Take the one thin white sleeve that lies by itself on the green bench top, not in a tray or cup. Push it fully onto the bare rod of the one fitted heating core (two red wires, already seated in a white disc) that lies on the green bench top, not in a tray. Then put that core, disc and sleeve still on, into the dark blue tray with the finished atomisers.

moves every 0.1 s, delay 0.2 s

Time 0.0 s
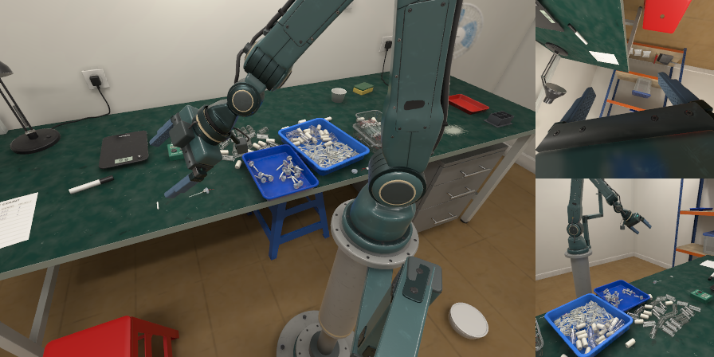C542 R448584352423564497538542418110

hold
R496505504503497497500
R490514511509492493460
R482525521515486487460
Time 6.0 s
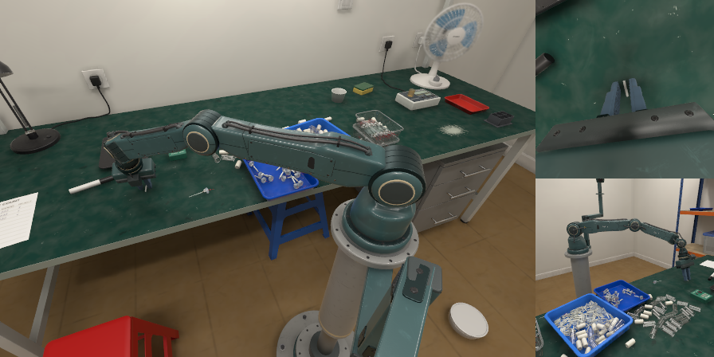C542 R399654414492594533597500524017

hold
hold
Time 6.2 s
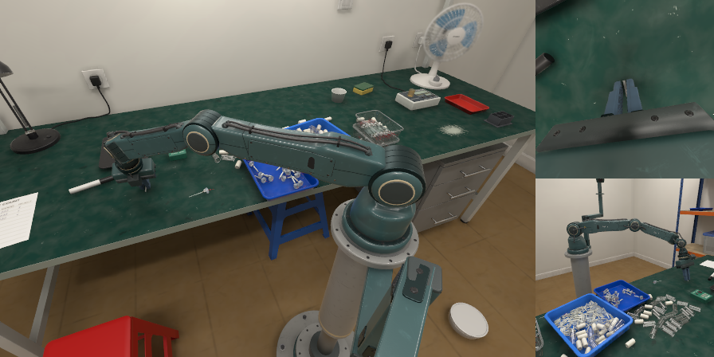C542 R399654414492594533597500524003

hold
R500493500500498500500
R500487500501495501500
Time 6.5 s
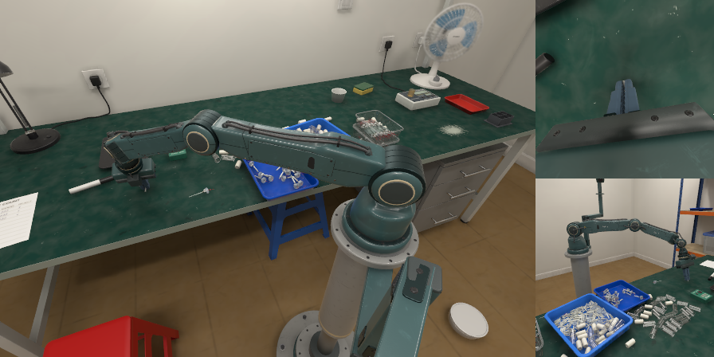C542 R399654414492594533597500524003

R502481499502491503500
R504481497502487504500
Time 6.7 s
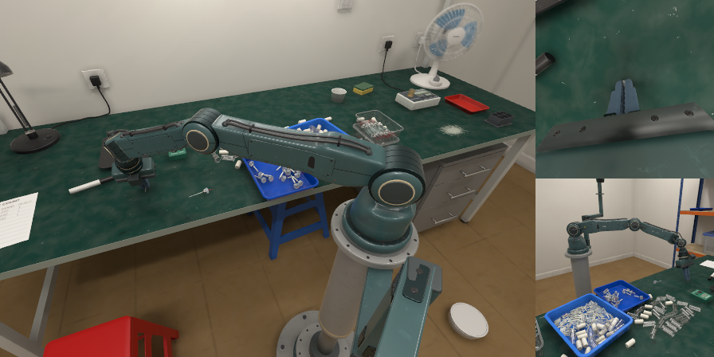C542 R399651414490594533596500527003

R507482496502483505500
R511489494502479505500
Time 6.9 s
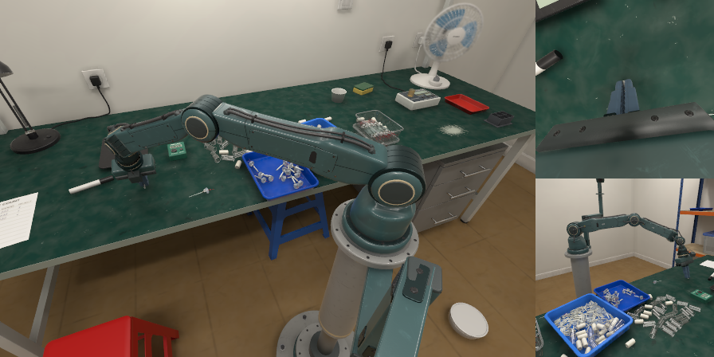C542 R400648413485593534594502534003

R514494493503476506500
R517498491504473507500
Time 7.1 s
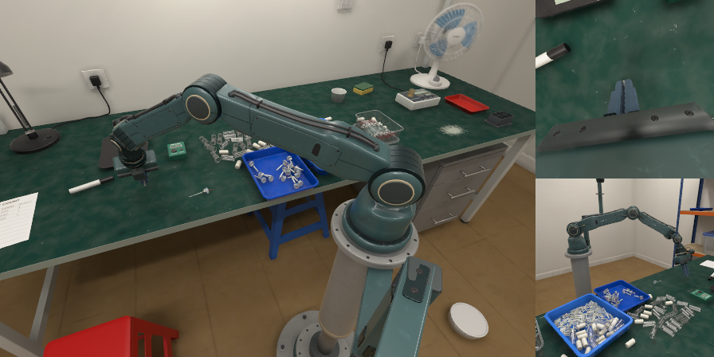C542 R402645412477592533588505547003

R520498490504469509500
R522498489504466509500
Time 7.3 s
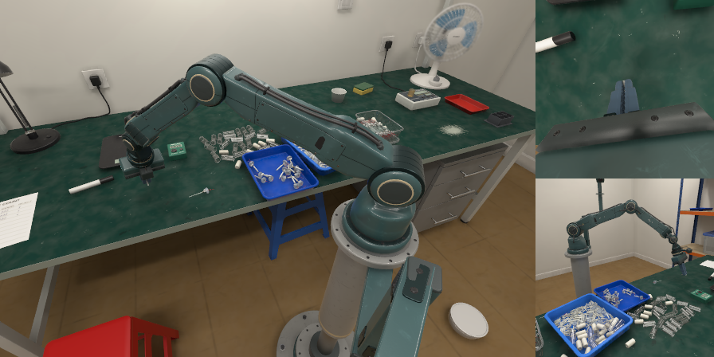C542 R405644411467590530578507562003

R523497488505465510500
R523497487505464510500
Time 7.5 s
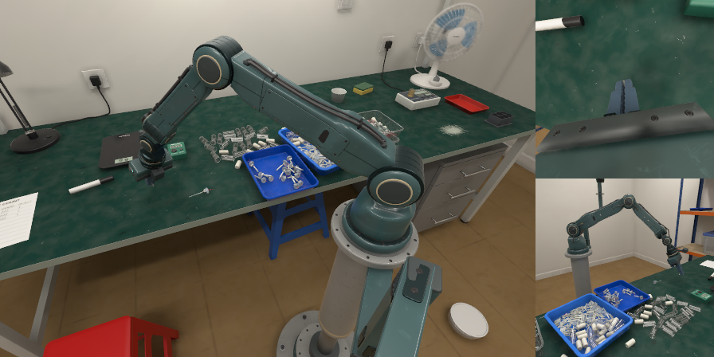C542 R409644409456586524561510578003

R524498488505464510500
R524498488505463510500
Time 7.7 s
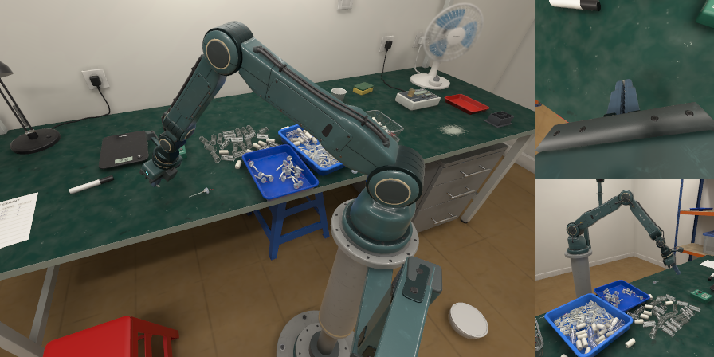C542 R413643406445582515540510591003

R524498488505464510500
R525499488505464510500
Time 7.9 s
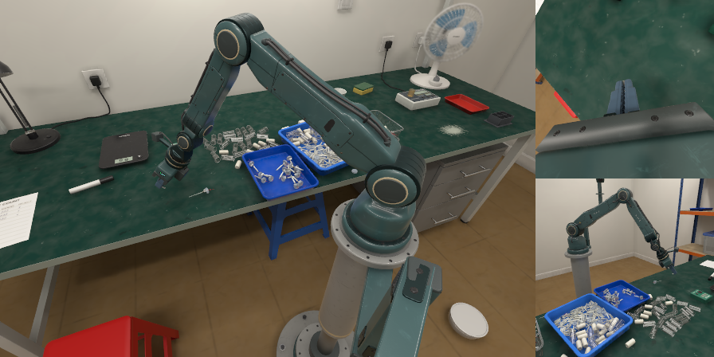C542 R418643404437578504516509598003

R526503489505464510500
R523506492504471508500
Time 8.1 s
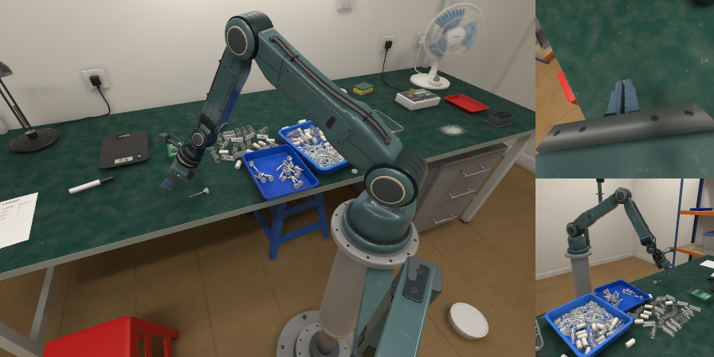C542 R423643401433574490492505600003

R515509496503483504500
R507509499501494501500
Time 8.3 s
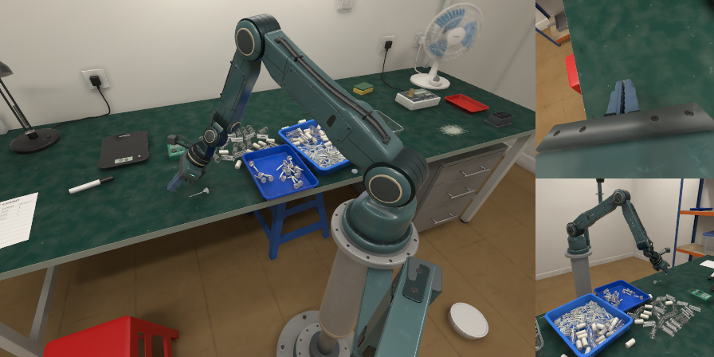C542 R428644400432570478471501596003

hold
hold
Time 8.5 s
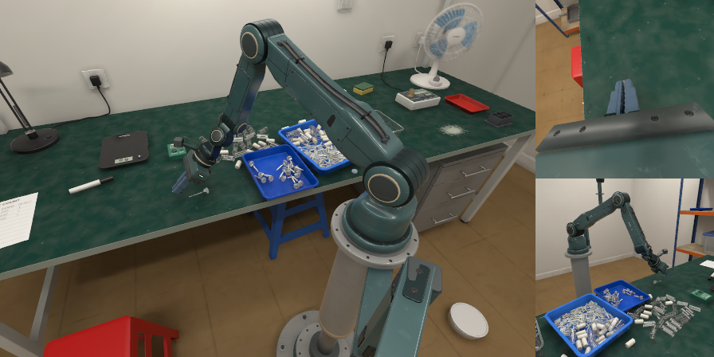C542 R430645399433570475465500594003

hold
R500507500
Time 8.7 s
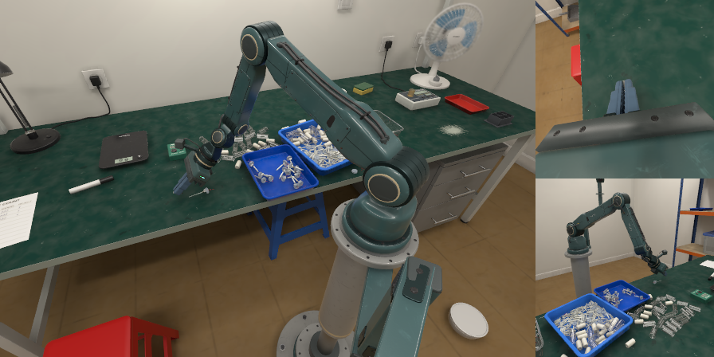C542 R430646400433570475466500594003

R501513501
R503516501
R503513502
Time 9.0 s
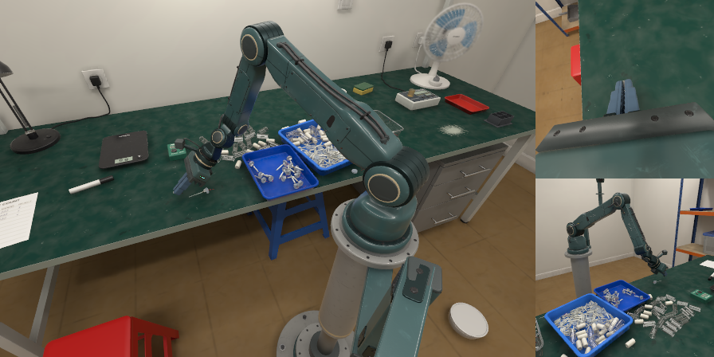C542 R430648399433570475466500594003

R502508501
hold
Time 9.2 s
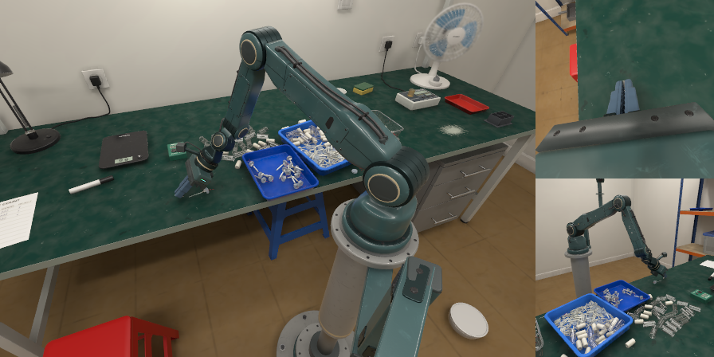C542 R431651400433570475465500594003

hold
R502501501
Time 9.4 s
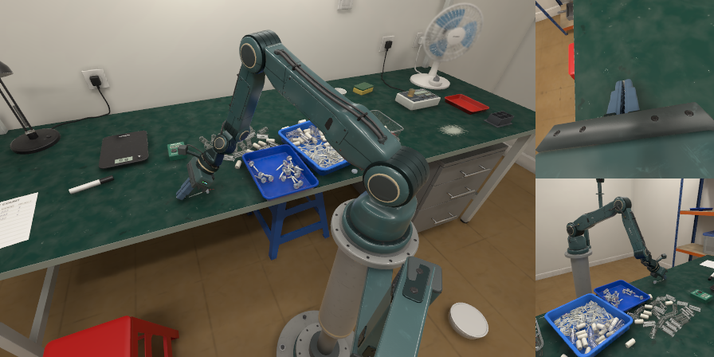C542 R431652400432569475466500594003

R503501502
R505501502
R504501502
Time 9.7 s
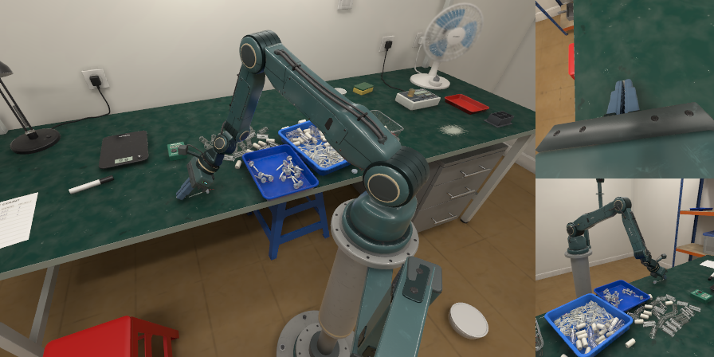C542 R431652400432569475466500594003

R503501501
hold
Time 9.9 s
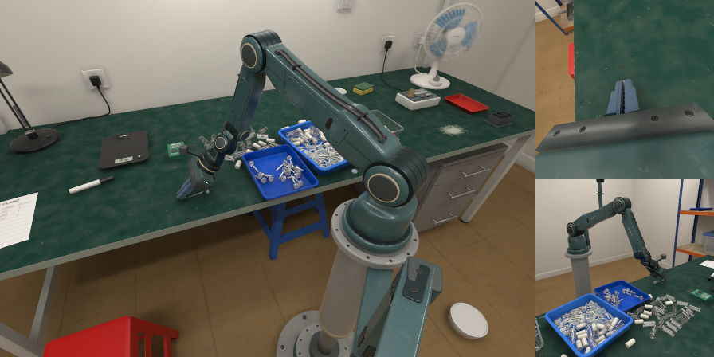C542 R432652400432569475466500594003

hold
hold
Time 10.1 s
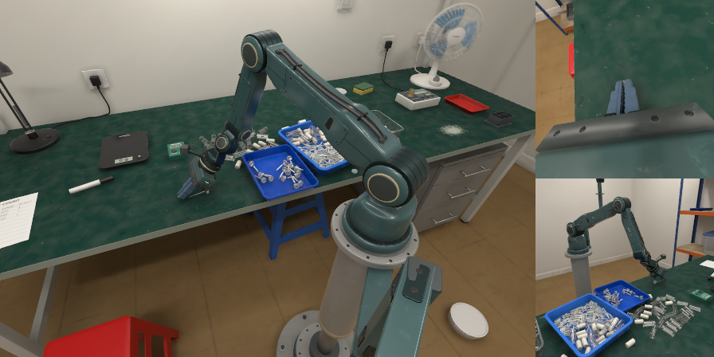C542 R432652401432569475466500594003

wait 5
R503501501500501500500
R505501502499501499500
R506501502499501499500
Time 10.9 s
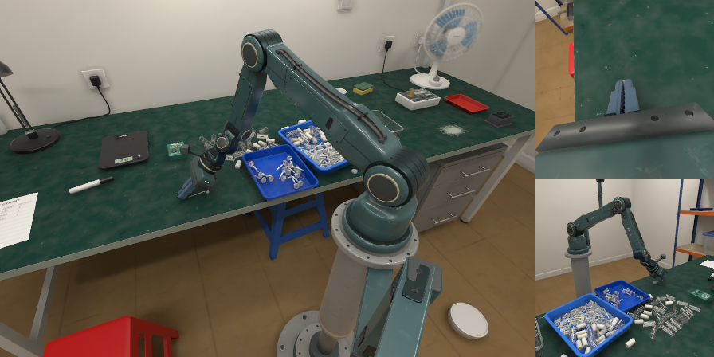C542 R432652401432569475466500594003

R506501502
R506500502
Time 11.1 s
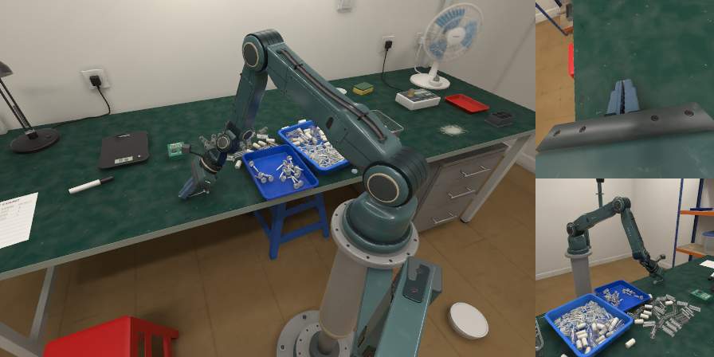C542 R433652401432569475467501594003

R507499502
R507497502
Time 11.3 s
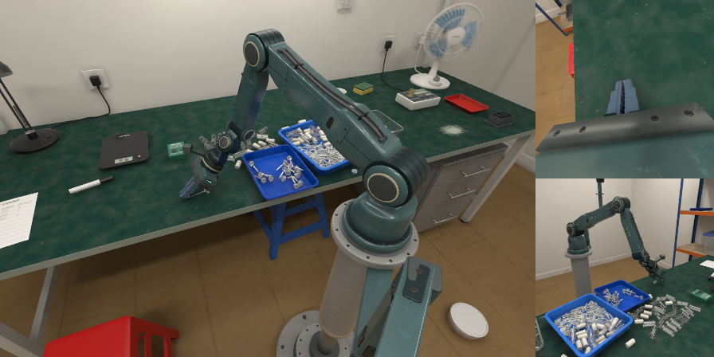C542 R434652402432569475467501594003

R506496502
R505494502
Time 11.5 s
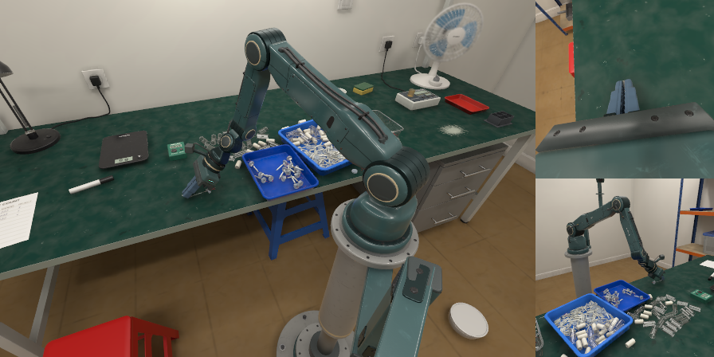C542 R436651402432570475467501594003

R506494502
R505494502501500499500
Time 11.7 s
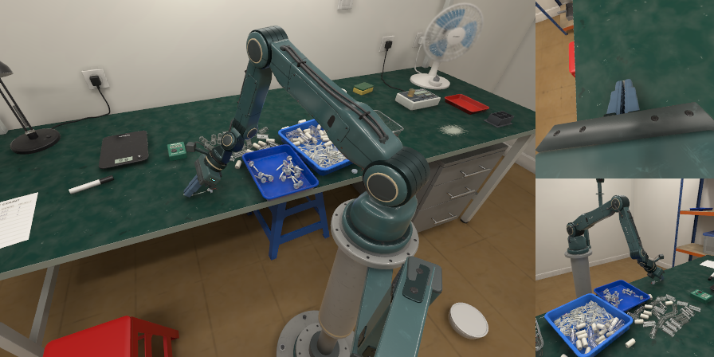C542 R437650402433570475467501594003

R505494502501500497500
R505494502502500495500
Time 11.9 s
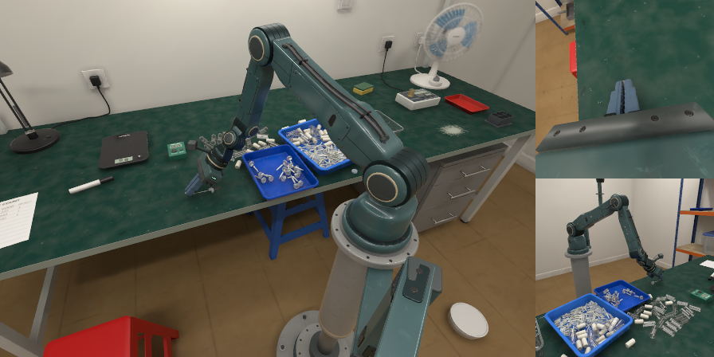C542 R438649403433570476467501594003

R505495502502500493500
R505496501503500493500
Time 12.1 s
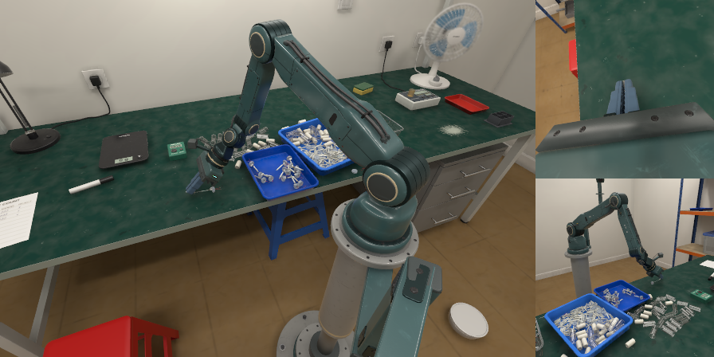C542 R439648403435572476467501594003

R505496502503500493500
R506499502502500493500
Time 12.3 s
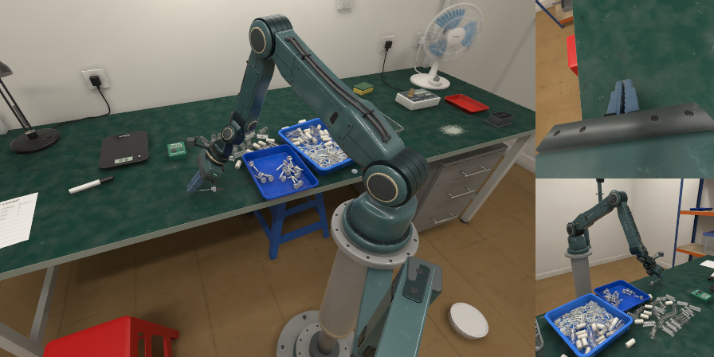C542 R440647403439576478467501594003

R506500503502500494500
R504501502501500496500
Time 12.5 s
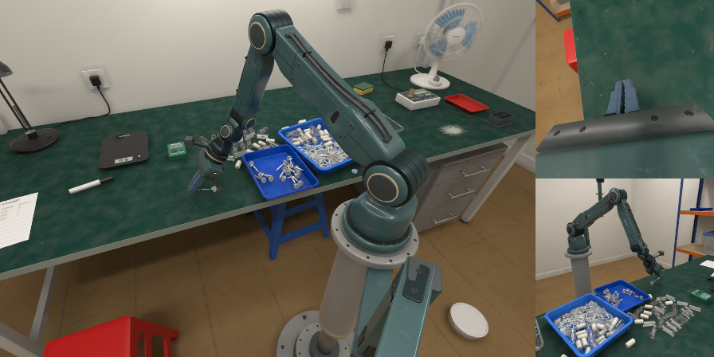C542 R441646404442579479467501594003

R502501500501500498500
hold
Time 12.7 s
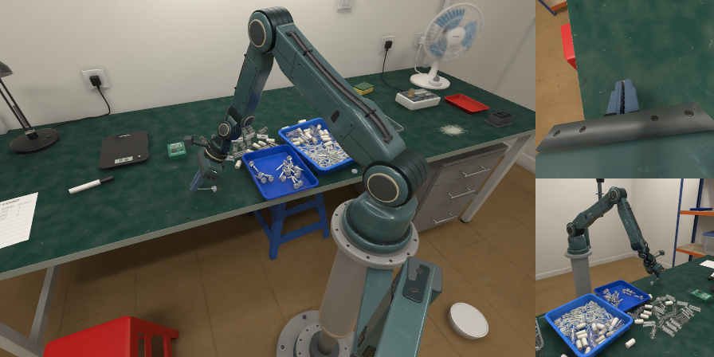C542 R442647404445581480467501594003

hold
hold
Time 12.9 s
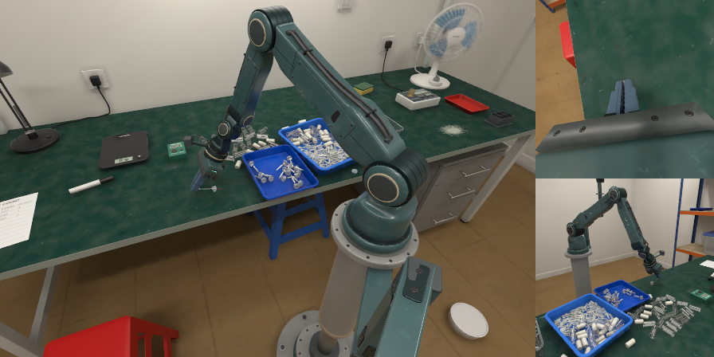C542 R442647404445581480467501594003

R501500501500500501500
R502500501500501502500
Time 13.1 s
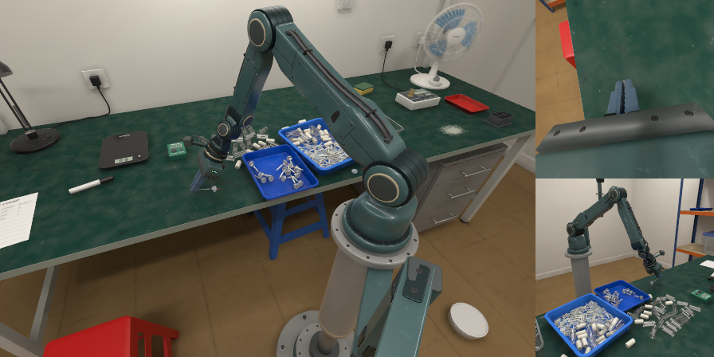C542 R442647404445581480467501594003

R505501502500501503500
R506501502499500503500
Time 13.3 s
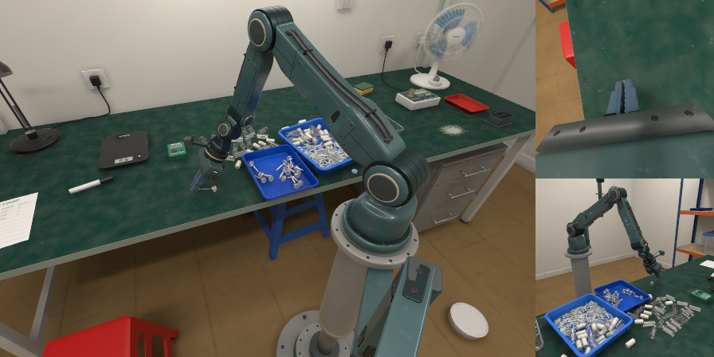C542 R443647404444581480467500595003

R507502502499500502500
R507503502
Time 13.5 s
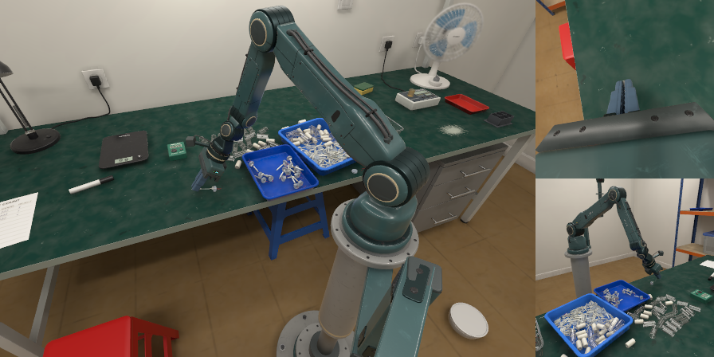C542 R444647405442579480468500595003

R507503502
R507502503
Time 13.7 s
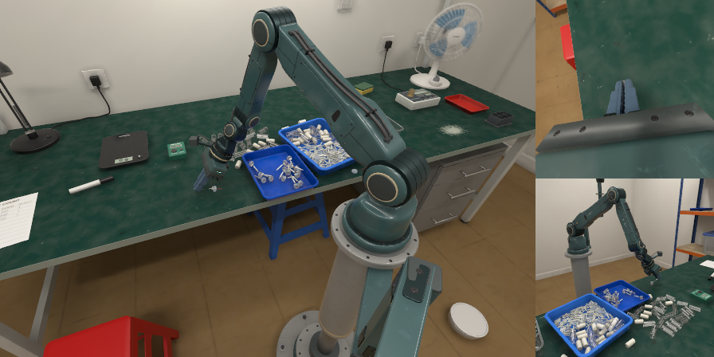C542 R445648405442579480468500595003

R507502503
R506502502
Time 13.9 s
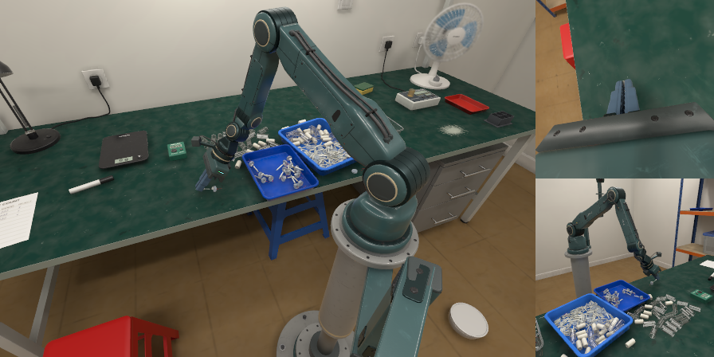C542 R446648406442579480468500595003

R505502501499500502500
R504501501499500504500
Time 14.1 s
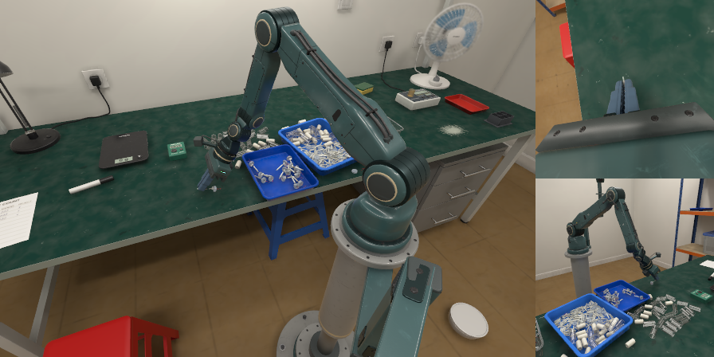C542 R448648406442579480468500595003

R504501502499500505500
R504501502499500504500
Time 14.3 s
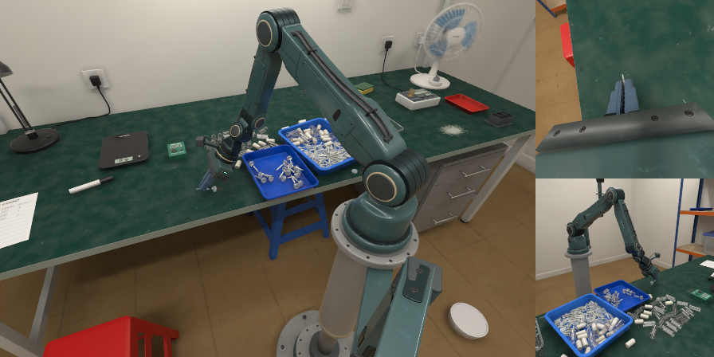C542 R448648406440577479468500595003

R504502501499500502500
R503503501
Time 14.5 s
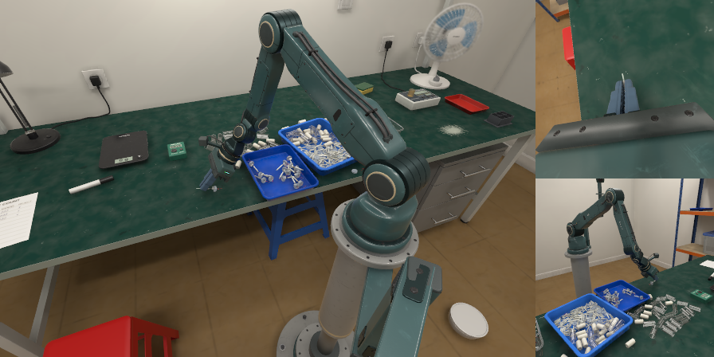C542 R449648407437575479468500595003

hold
hold
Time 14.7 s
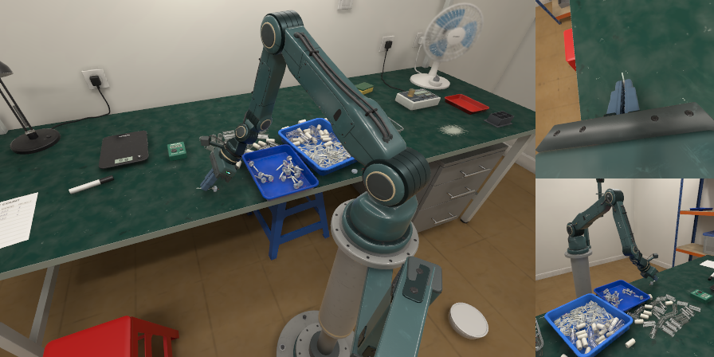C542 R449648407437574479468500595003

R501502500
hold
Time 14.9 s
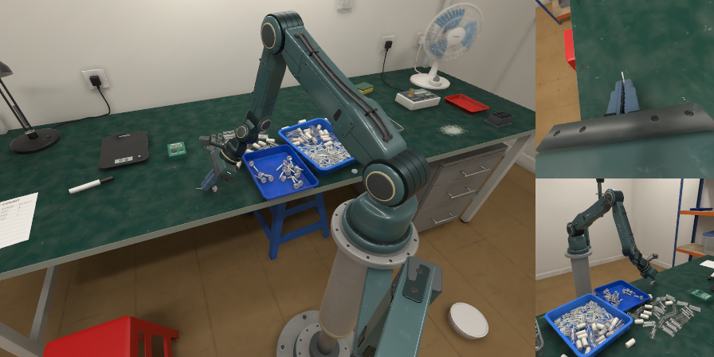C542 R450649407437574479468500595003

hold
hold
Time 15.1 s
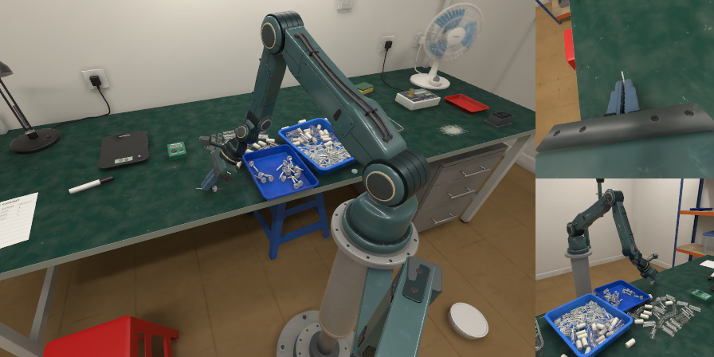C542 R450649407437574479468500595003

hold
hold
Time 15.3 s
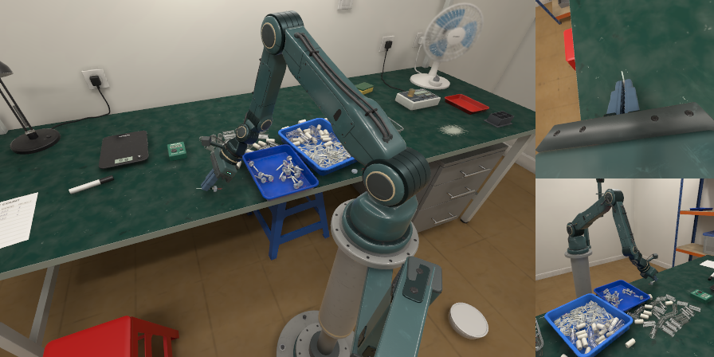C542 R450649407437574479468500595003

hold
hold
R503494503499503499500
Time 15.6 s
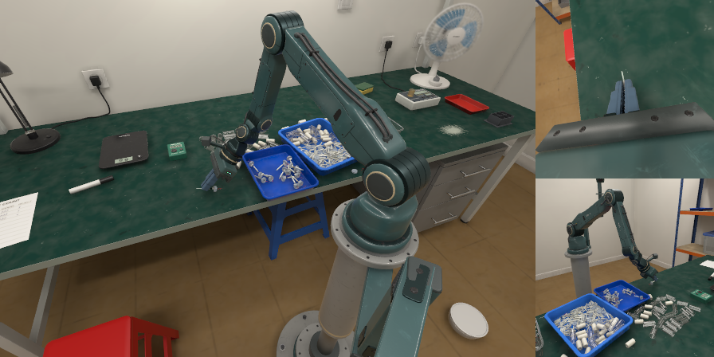C542 R450649407437574479468500595003

R507486506499507499500
R510475510499511498500
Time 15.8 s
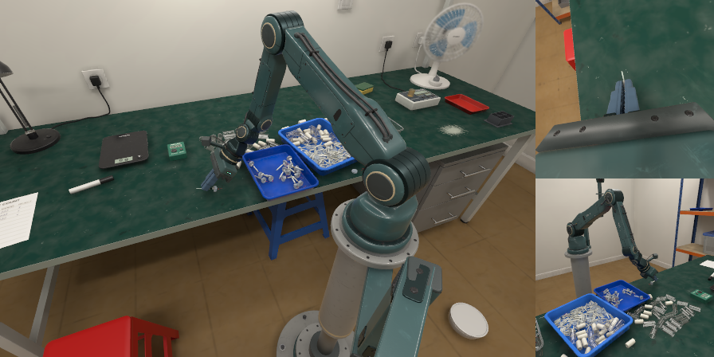C542 R450648407437575479469500595003

R513470513499514497500
R519472518499519496500
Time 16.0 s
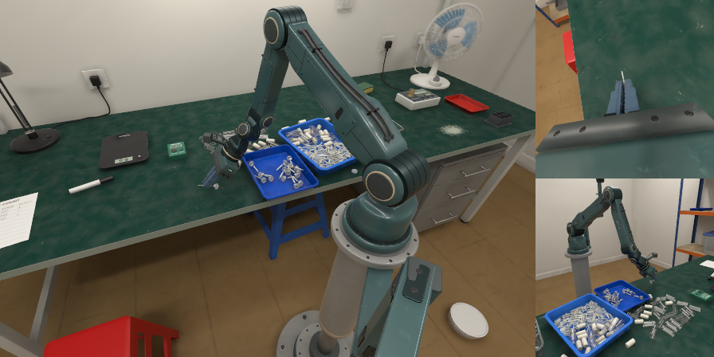C542 R452644409436575483476501597003

R525478522498523496500
R529487527498527495500
